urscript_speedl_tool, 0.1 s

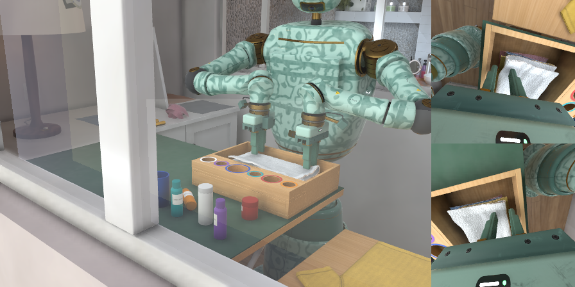R 140 442 1362, 0 100 0, 66 0 75, 26. L 282 443 1236, 0 100 1, -67 1 -74, 26. Base. Camera 517, 0 30 95, 100 -1 0

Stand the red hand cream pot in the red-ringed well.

speedl(in_tool([0.004, -0.003, -0.079, 0.00, 0.00, 0.00]), a=5) # right
rq_move(195) # right
speedl(in_tool([0.000, 0.003, -0.078, 0.00, 0.00, 0.00]), a=5) # left
rq_move(194) # left
set_base([0.000, 0.000, 0.00])
